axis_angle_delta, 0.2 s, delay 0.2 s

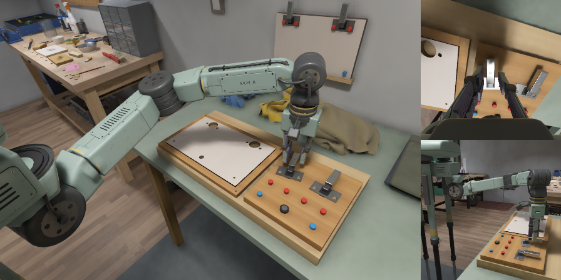R 682 -374 97, 0 1 -100, -3 -100 -1, 29. Base. Camera 147 -447 571, 66 43 -62, 47 -87 -10

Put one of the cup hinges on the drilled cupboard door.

position: 0.0 0.0 -1.7; gripper: 0.9
